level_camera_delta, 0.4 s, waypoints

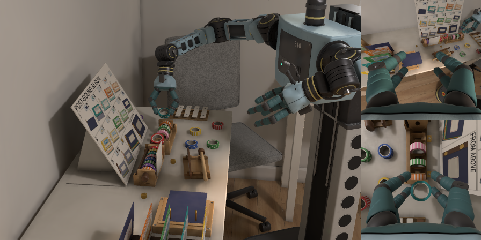R -64 725 1666, -5 88 -47, -99 1 12, 36, tips 19 -26 131, 19 26 131, -19 28 131, -19 -28 131. L 202 497 1138, -79 53 32, 37 0 93, 56, tips 19 36 131, 19 -36 131, -19 -36 131, -19 36 131. Base. Camera 814, 0 42 91, 100 0 0

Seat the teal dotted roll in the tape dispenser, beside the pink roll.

R500521504500500500501t500500500i500500500m500484496r500516496 L500500500500500500501t500500500i500500499m500500500r500500500
